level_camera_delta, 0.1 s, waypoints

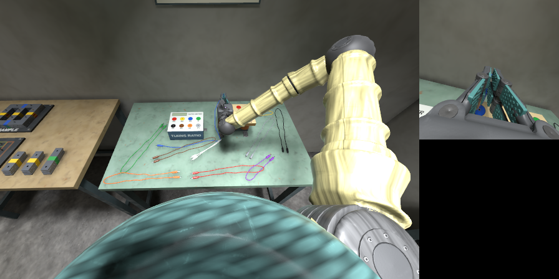R 80 577 741, -2 2 100, 100 1 2, 5. Base. Head -16 53. Camera 808, 0 80 60, 100 0 0

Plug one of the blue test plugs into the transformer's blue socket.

R500511499499499500495 B500500500 E504499
